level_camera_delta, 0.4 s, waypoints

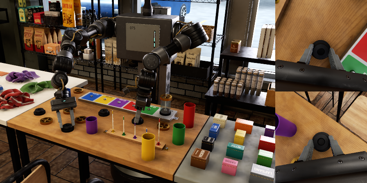R -319 644 1153, 21 85 -49, -92 0 -39, 43. L 2 646 1226, -21 98 2, 11 0 99, 43. Base. Camera 669, 0 38 92, 100 -1 0

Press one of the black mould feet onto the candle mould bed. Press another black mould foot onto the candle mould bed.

R549470559500500500491 L536465562500500500490 B500500500
